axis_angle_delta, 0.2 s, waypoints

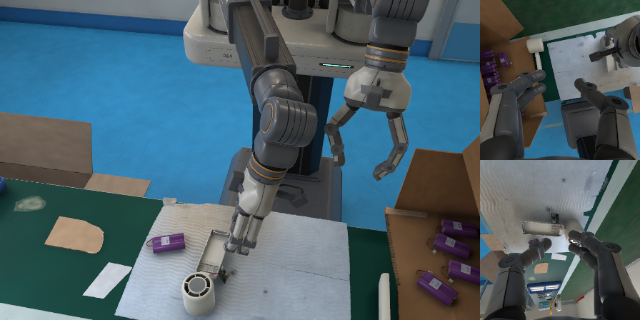R 702 -35 889, 17 -29 -94, 98 18 12, 25, tips 0 -22 145, 12 21 147, -12 21 147. L 638 152 1037, 40 -6 -91, -25 -97 -4, 45, tips 0 31 145, 12 -30 146, -12 -30 146. Camera 1151 61 1503, -72 -14 -68, -18 98 -1

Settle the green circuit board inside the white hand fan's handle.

right position: 0.0 0.0 -2.0; rotation: 0.24 0.40 -0.89 0.4; gripper: 2.5; index: 0.0 0.0 0.0; middle: 0.0 0.0 0.0
left position: 0.0 0.0 -2.0; rotation: -0.53 -0.53 -0.66 0.4; gripper: 4.6; thumb: 0.0 0.0 0.0; index: 0.0 -0.1 0.0; middle: 0.0 -0.1 0.0
